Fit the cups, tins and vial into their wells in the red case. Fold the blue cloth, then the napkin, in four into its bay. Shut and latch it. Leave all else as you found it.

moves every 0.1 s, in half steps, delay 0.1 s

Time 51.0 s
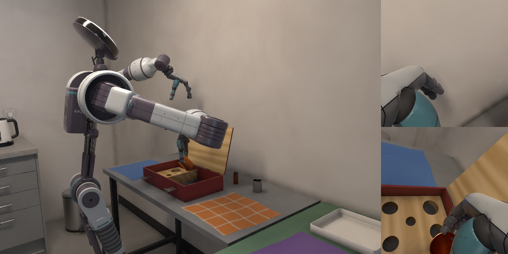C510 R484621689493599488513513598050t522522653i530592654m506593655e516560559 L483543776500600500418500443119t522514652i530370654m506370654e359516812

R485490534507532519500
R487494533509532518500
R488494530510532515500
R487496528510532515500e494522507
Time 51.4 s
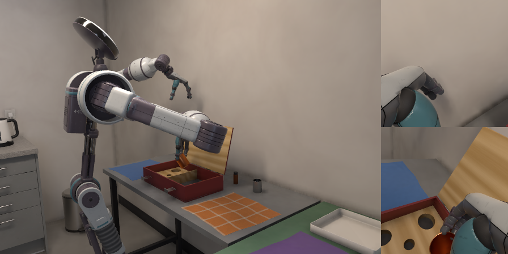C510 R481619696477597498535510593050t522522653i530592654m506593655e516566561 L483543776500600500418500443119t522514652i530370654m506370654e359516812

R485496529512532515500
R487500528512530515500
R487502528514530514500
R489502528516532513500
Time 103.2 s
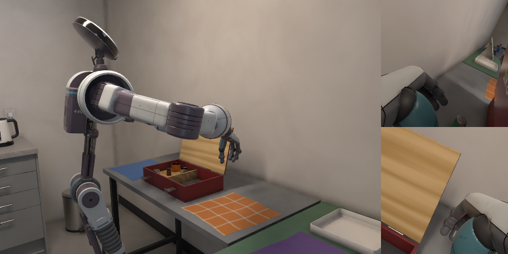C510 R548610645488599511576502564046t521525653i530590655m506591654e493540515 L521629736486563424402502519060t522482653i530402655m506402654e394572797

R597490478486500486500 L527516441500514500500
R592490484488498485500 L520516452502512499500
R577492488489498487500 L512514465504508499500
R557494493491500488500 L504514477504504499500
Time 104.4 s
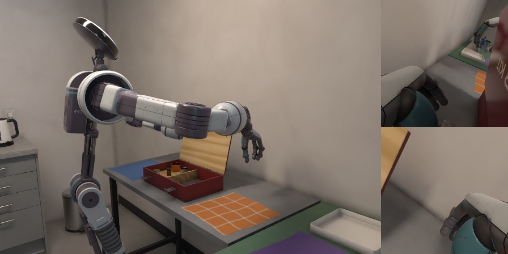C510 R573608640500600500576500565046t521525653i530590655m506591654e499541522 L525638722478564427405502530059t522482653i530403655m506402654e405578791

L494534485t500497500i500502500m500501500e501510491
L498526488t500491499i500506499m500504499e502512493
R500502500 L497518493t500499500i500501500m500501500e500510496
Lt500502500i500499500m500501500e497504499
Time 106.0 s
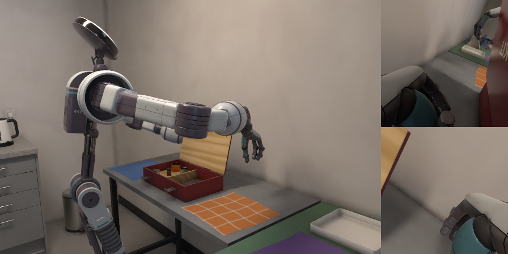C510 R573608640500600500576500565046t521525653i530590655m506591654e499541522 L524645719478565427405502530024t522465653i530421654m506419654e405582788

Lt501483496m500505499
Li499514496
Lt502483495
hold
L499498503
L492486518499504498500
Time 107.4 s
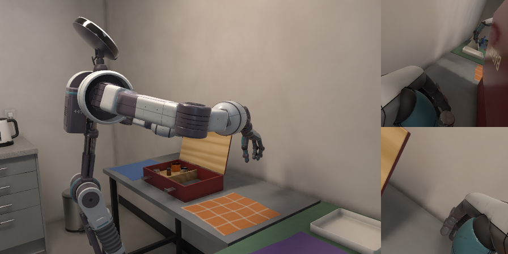C510 R573608640500600500576500565046t521525653i530590655m506591654e499541522 L506638745480565427404503529023t521465653i530422655m506420654e384575799

L417490568498488501500t503483495i499512496m500504498e404474524
L412480557498484501500e393464523
L405474538499482503500t503482495i499513496m500504499
L405460510500480500500t503483495i500512496
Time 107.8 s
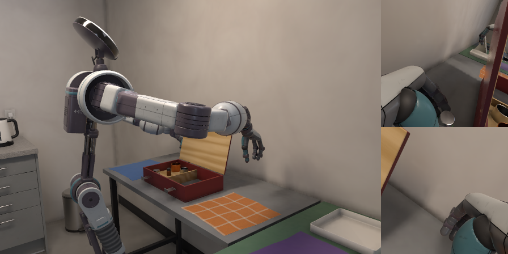C510 R573608640500600500576500565046t521525653i530590655m506591654e499541522 L486635761489565425401503517023t521465653i530422655m506421654e356566806

L410450483500478500500
L420450453498480501500t503482495i500513496
L435452431498484501500t503479494i499515495m500505498
L451458416498488501500t504477493i499517495m500506498
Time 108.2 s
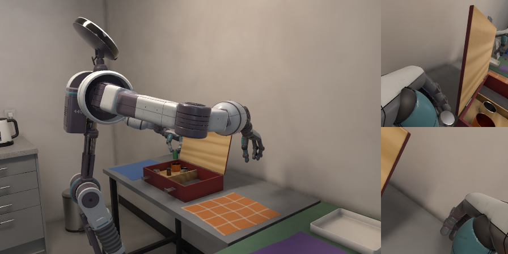C510 R572608640500600500576500565046t521525653i530590655m506591654e499541522 L468625755501565424400503501023t521465653i530422655m506420654e333553807

L463462409498490501500t504476492i499517494e461458500
L472470404498492501500
L479476401
L485486399
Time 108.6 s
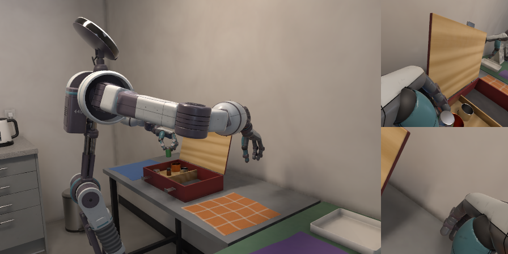C510 R573608640500600500576500565046t521525653i530590655m506591654e499541522 L461618738506565424400502494022t521464652i530422655m505421654e328547806

L491492403499500498500
L495500408
L500504415t504478494
L501510418t504477493
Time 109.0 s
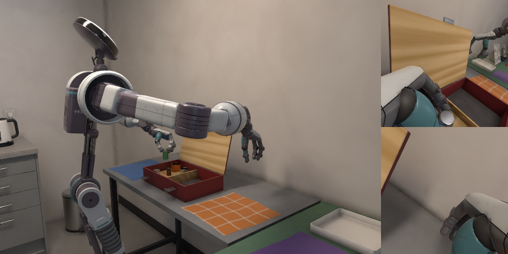C510 R573608640500600500576500565046t521525653i530590655m506591654e499541522 L458616714506565424400503494022t521464652i530422655m505421654e334550807

L502520416t503479494i500516495m501505498
L506528414t503482495i500513496m501503499
L509544417
L509558424t503479494i499515495m500505498
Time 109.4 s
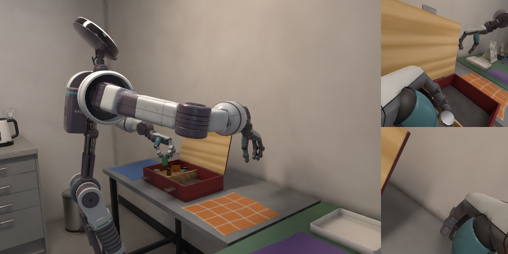C510 R573608640500600500576500565046t521525653i530590655m506591654e499541522 L459620698506564424400502494023t522465653i530422655m506421654e340561806

L508560443500498500500t503477493i499517494m500506498
L507550467t504476493e503568469
L503528486500498500500e495540481
L500510496t504478494i499516495m500505498e495514491
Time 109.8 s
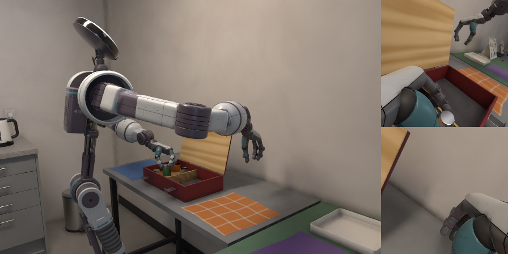C510 R573608640500600500576500565046t521525653i530590655m506591654e499541522 L461632686506564424400502494023t522465653i530422655m506421654e345579800

Lt503480494i499515495m500504498e497502499
Lt503483496i499513496m500503499
hold
hold
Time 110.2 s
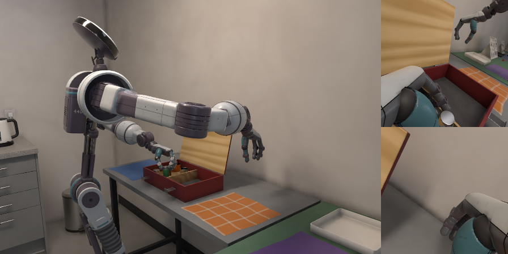C510 R573608640500600500576500565046t521525653i530590655m506591654e499541522 L461633685507564424400502493023t522465653i530422655m506421654e344581798

hold
L501500502
hold
hold
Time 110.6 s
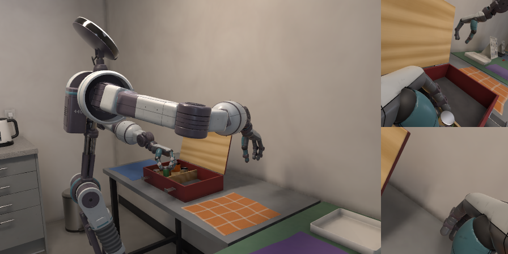C510 R573608640500600500576500565046t521525653i530590655m506591654e499541522 L461633685507564424400502493023t522465653i530422655m506421654e344581799

hold
L500502500503500501500
L498504501505500502500
L498506501506500504500
L501506502506500504500
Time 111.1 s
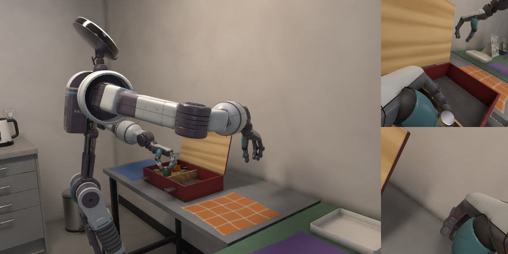C510 R573608640500600500576500565046t521525653i530590655m506591654e499541522 L461634685506566425400501493023t522465653i530422655m506421654e345581798

L501504502
hold
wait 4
L499502498
hold
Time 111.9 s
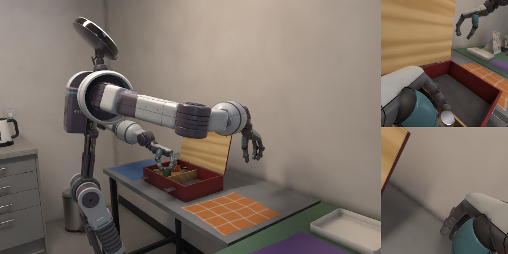C510 R573608640500600500576500565046t521525653i530590655m506591654e499541522 L461635686505568427400500493023t522465653i530422655m506421654e345581798

hold
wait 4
L498502501
L498504501
L500504500
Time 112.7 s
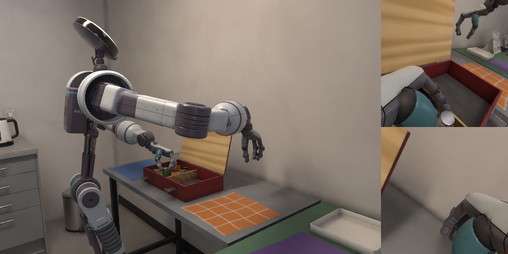C510 R573608640500600500576500565046t521525653i530590655m506591654e499541522 L461635686505568427400500493023t522465653i530422655m506421654e345581798

L500504500
L500504500
L500504500
hold
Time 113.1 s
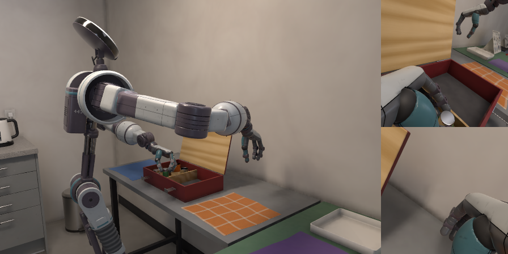C510 R573608640500600500576500565046t521525653i530590655m506591654e499541522 L461636686505568427400500493023t522465653i530422655m506421654e345582798

L500504500
hold
L500504500
L500504500
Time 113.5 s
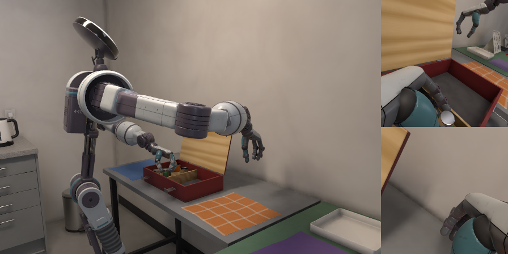C510 R573608640500600500576500565046t521525653i530590655m506591654e499541522 L461637686505568427400500493023t522465653i530422655m506421654e345582798

L500504500
L500506500
L499508498
L499510498
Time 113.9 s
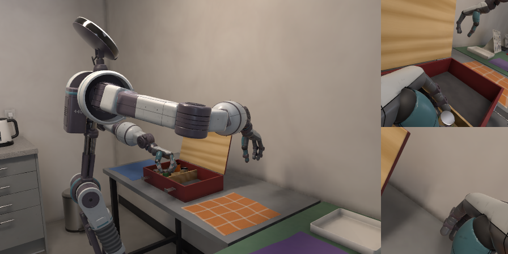C510 R573608640500600500576500565046t521525653i530590655m506591654e499541522 L460639685505568427400500493023t522465653i530422655m506421654e345583798

L500510500
L500508500
L500508500
L500510500
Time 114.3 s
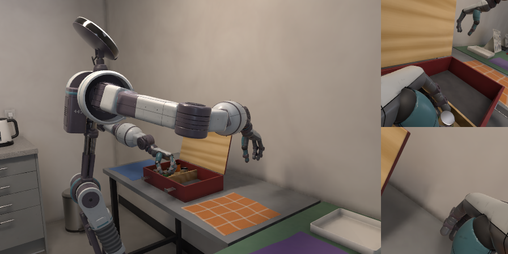C510 R573608640500600500576500565046t521525653i530590655m506591654e499541522 L460640685505568427400500493023t522465653i530422655m506421654e345583797

L500510500
L500510500
L500508500
hold
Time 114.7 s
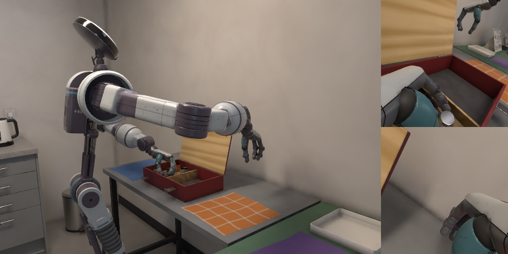C510 R573608640500600500576500565046t521525653i530590655m506591654e499541522 L461643685505568427400500493023t522465653i530422655m506421654e345584797

hold
hold
Lt501491498i499506499m500501500
Lt499500500i500501500m500501500
Lt500501500i500500499m500499500
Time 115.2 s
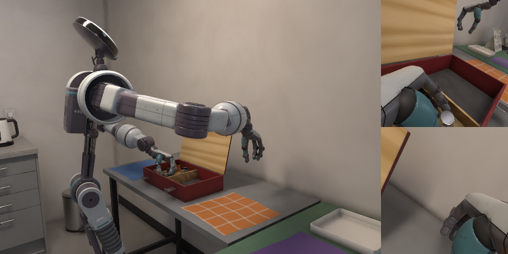C510 R573608640500600500576500565046t521525653i530590655m506591654e499541522 L461643685505568427400500493024t521465653i530421655m505420654e345585797

Li500500499
Lt501500500i500499500m500498500
Lt501501500i500499500
Lt500504500i500495500m500495500
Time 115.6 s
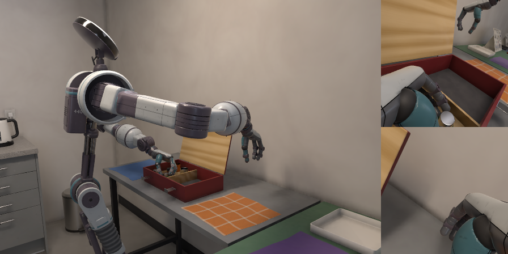C510 R573608640500600500576500565046t521525653i530590655m506591654e499541522 L461643685505568427400500493027t521467653i530420655m505419654e345585797

Lt500506500i500492500m500494500
Lt500503500i500494500
hold
hold
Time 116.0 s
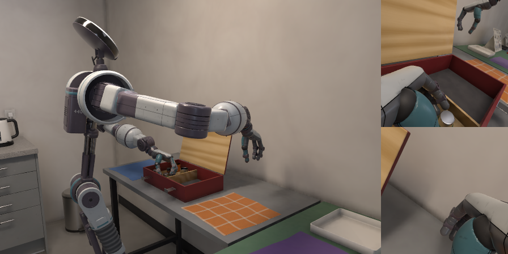C510 R573608640500600500576500565046t521525653i530590655m506591654e499541522 L461643685505568427400500493038t522472653i530413655m505413654e345585797

hold
L500486500
L500462500
L500436500e504472516
L500420500e507464519
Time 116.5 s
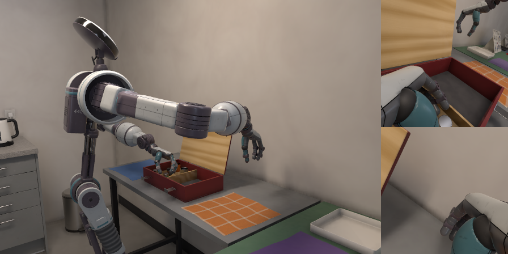C510 R573608640500600500576500565046t521525653i530590655m506591654e499541522 L460635685505568427400500493038t522471653i530413655m505413654e345581798

L501420502
L500432500
L499456498
L502480499
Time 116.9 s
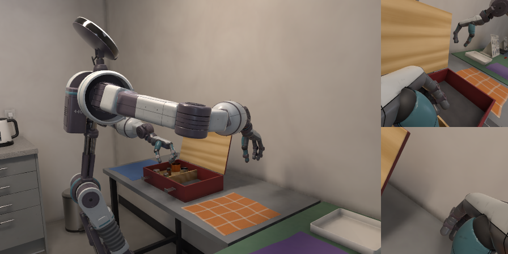C510 R573608640500600500576500565046t521525653i530590655m506591654e499541522 L460621685505568427400500493038t522471653i530413655m505413654e346576801

hold
L500500500
hold
B497499500
B489496500
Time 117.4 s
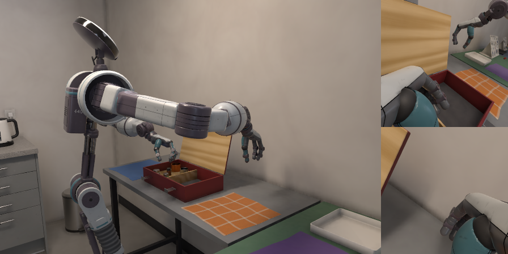C510 R573608640500600500576500565046t521525653i530590655m506591654e499541522 L460620685505568427400500493038t522471653i530413655m505413654e346576801

B478492500
B466487499
B455483499
B448481499
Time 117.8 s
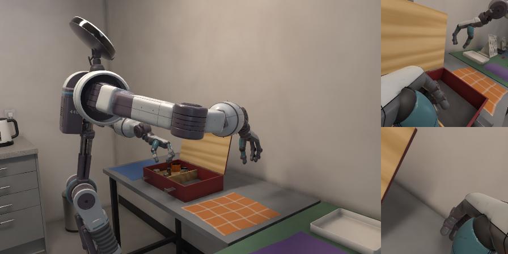C510 R567609634499600499576501565046t521525653i530590655m506591654e493541515 L455621679504567426400499493038t522471653i530413655m505413654e340575794

B443479499
B440478499
B440478500
B443478500
